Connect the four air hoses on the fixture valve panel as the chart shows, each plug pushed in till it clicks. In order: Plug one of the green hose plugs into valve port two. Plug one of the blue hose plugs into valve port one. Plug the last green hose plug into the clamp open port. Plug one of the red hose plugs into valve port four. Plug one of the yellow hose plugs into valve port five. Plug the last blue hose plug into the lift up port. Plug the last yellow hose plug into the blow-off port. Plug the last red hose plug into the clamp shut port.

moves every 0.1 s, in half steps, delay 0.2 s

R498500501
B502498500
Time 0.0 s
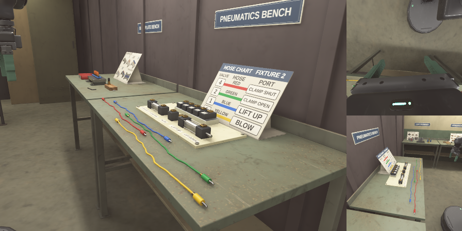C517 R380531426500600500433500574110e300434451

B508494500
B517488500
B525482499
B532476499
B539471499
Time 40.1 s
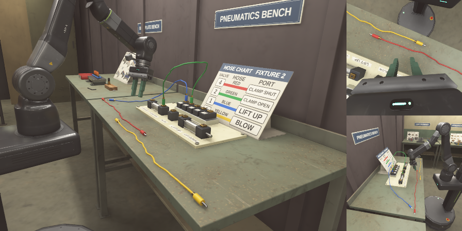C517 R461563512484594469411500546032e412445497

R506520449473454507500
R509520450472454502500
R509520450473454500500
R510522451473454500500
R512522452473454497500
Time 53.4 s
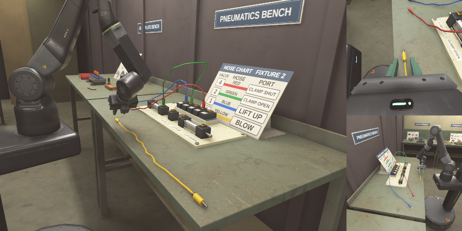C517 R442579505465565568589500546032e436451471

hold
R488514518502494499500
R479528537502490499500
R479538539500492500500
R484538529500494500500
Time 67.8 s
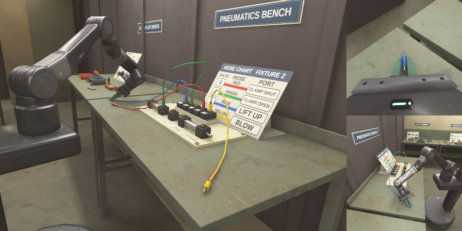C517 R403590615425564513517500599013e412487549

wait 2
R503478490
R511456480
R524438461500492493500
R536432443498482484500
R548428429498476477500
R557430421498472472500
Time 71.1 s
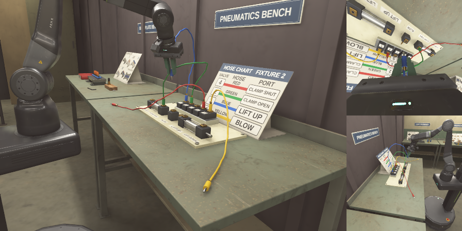C517 R505535501514587547405499531013e417440469

R536598489527478493500
R520594503518486494500
R507580510
R500558510500500500500
R496540508
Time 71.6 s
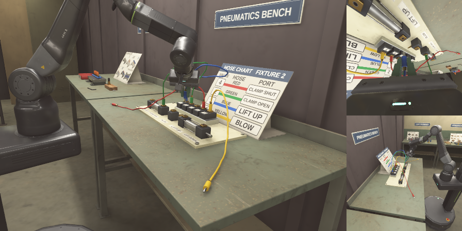C517 R516559496508574566401500511013e441454465

R497520502
hold
R497498500
hold
hold
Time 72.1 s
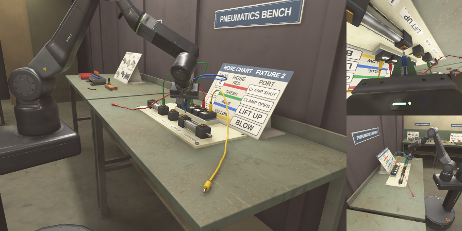C517 R516566497508575566401500512013e445456466

hold
R497498502
R495498503
hold
R496498501
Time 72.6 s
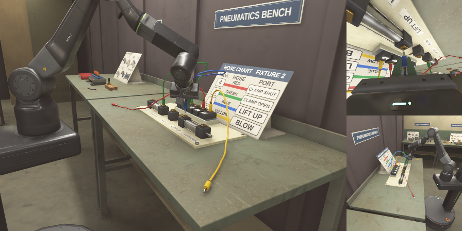C517 R516566497508575566401500512013e444456466

hold
hold
R497504500
R497512500499500498500
R497516500
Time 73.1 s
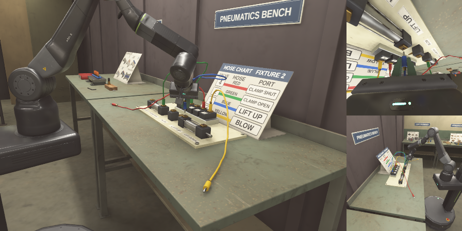C517 R516567498508575566401500512013e444456466

R498514501
R498512501
R497508500
hold
R498502501
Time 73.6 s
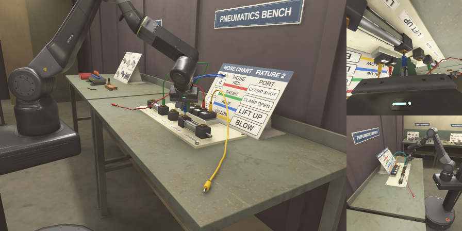C517 R516570497508575566401500512013e446458466

hold
hold
R497516502
R497528502497500500500
R498528504
R498524504
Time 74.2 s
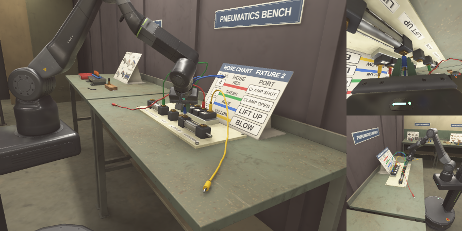C517 R516572497508575566401501512013e447459466

R498524504
R498522504
R498524504
hold
R498518504
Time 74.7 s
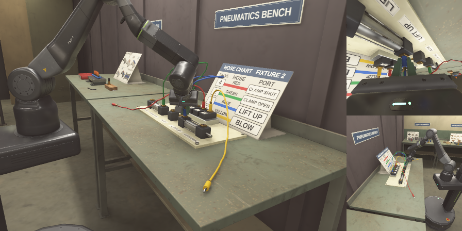C517 R516574497509575566401501512013e449460466

R498512504
R498510504
hold
hold
R498504501500500500500
R498500501500500500519
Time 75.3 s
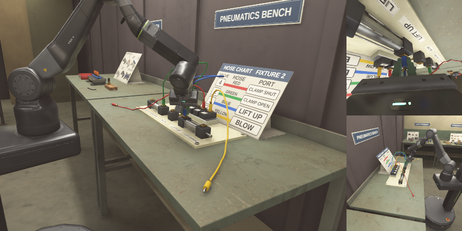C517 R516574498508575566401501512013e448460466

R498498501
hold
hold
R497498495
R495494476
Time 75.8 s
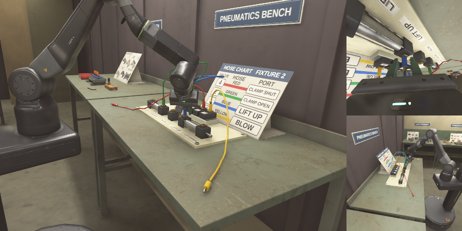C517 R516574498508575566401500512032e448460466

R496488456
R500488431490502500500
R505492413477504502500
R509496403463506504500
R513500398454508508500
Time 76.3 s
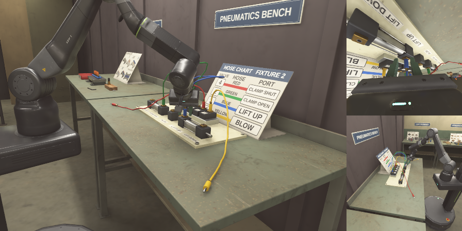C517 R516572486509578562401501513032e447459462

R516502395450508509500
R518504391447508508500
R518504391447510508500
R518504394448510510500
R518504394446510511500
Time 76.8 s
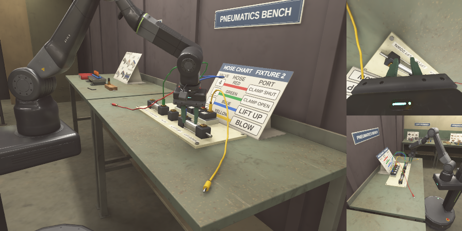C517 R520573458505597524402500519032e446457461

R517506392448510513500
R518506391448508513500
R517506392448508513500
R516506395449510514500
R516506395449510514500
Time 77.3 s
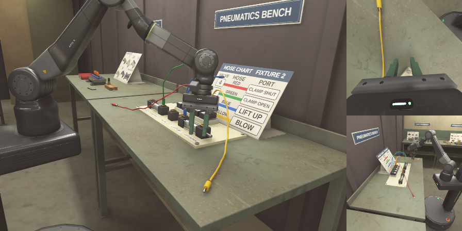C517 R525574430494597478404500527032e453464460

R516508395448508517500
R516510398450508516500
R514512412454508515500
R511512429462506512500
R509516450474502509500
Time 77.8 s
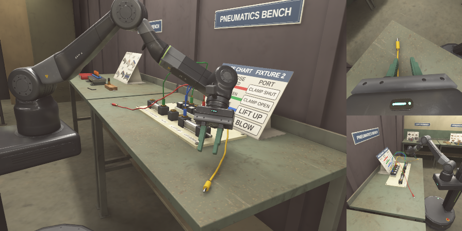C517 R530577402477577440407500536032e467481456

R504518468486500505500
R501510487494500502500
R498502497
hold
hold
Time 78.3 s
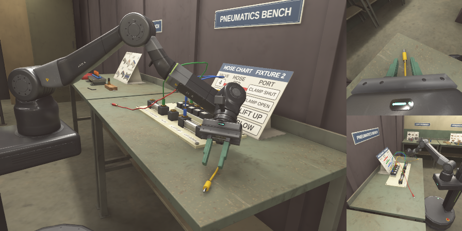C517 R532580393471565429407500538032e473494453

R492512481500498500500
R482526464498496501500
R479536461
R485534472
R491528484
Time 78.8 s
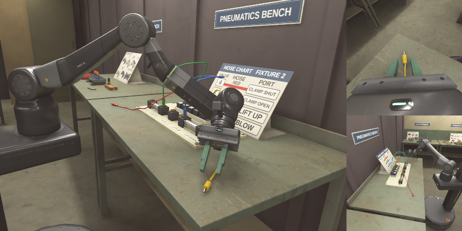C517 R530584388472564428407499536032e474495450

R494520492
R498512497
R497504500
hold
hold
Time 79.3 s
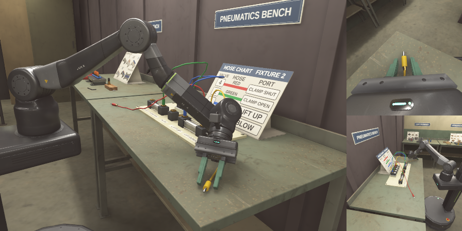C517 R529590384472564428407500536032e475498447

R497498500500498500468
hold
hold
hold
hold
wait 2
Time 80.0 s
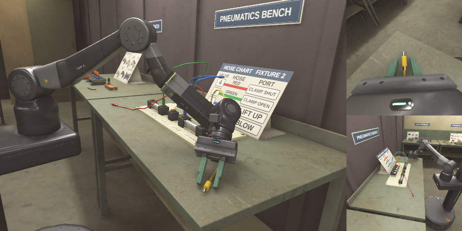C517 R529590384473564428406500535032e475498447

hold
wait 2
R494480509502500499500
R491460521503502498500
R486450549514504492500
R480452573529504489500
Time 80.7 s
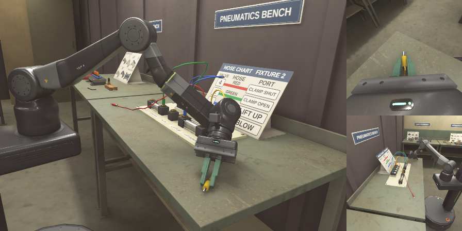C517 R528589385473564428406500535013e474497448

R477456595537506486500
R473462607540508484500
R472468616542508483500
R471472618543506482500
R471476618543506482500
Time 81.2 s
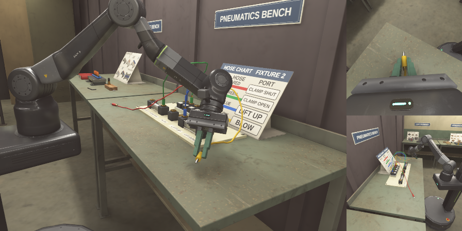C517 R524578405478582447408501539013e464477455

R473476617543508482500
R475478621543508482500
R474480622542508480500
R474480622542506480500
R475480621542506480500
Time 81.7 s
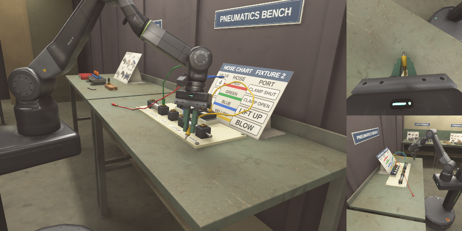C517 R517571440494599486411500545013e445457464

R476480622543506477500
R476480622541508475500
R475480621540508477500
R475482621541506478500
R478482621540506477500
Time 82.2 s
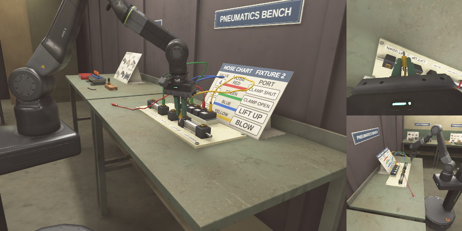C517 R511567469512597519414501551013e434449467

R478484621539506475500
R477486619535506477500
R479490615531506481500
R481498602519504489500
R485508582
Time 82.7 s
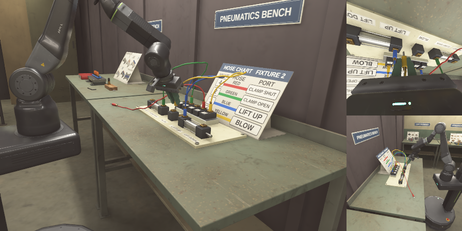C517 R505563501533581549417500556013e425444472

R489518554502500499500
R495522528
R498514511
hold
R497498500
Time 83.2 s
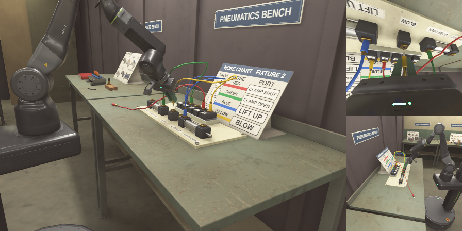C517 R503566519538575554418500558013e425445478

hold
hold
R499504498
R499510498502500499500
R499514498
R499514498
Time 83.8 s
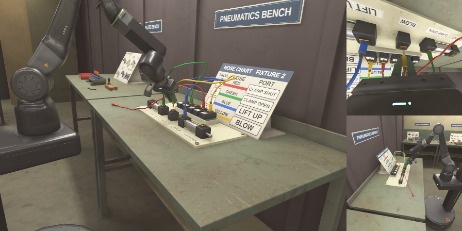C517 R503567520538575554418500557013e426446479

R497518500
R498520501
R497522500
R498524501
R498522501497500502500
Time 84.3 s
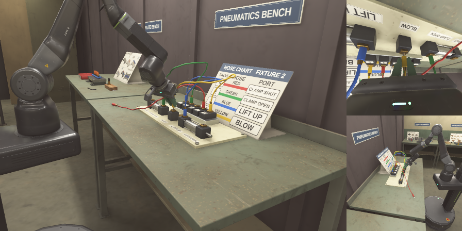C517 R503572520539574555418500558013e431449479

R498524501
R498524501
R498520501
R498524501
R498524501497500502500
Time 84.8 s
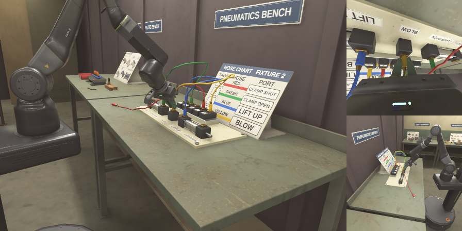C517 R503574520539574555418500558013e432449479

R498518501
R498512501
R498510501
hold
hold
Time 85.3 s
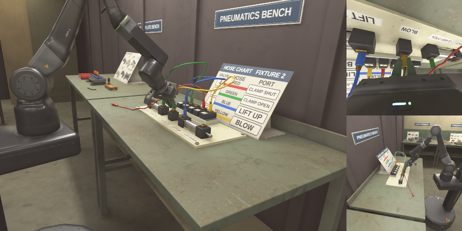C517 R503574520539574555418500558013e432449479

hold
hold
hold
R498504501498500501500
R499500498500500500518
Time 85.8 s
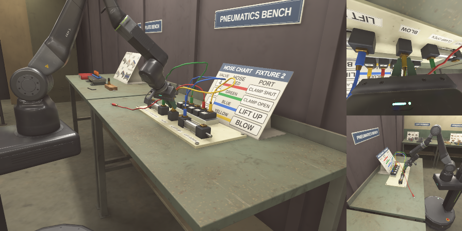C517 R503574520539574555418500558013e432449479

R499498498
hold
hold
R497498500
hold
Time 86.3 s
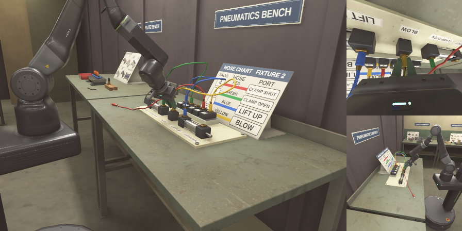C517 R503574520539574555418500558019e432449479

R496496498
R491484484
R485466469
R480442455
R480422448498500501500
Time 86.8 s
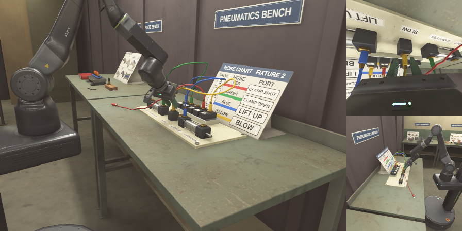C517 R502572517539574555418500558031e431448478

R475408444489500508500
R470402448477500516500
R461396459469500519500
R451396473466500522500
R436402496467500523500
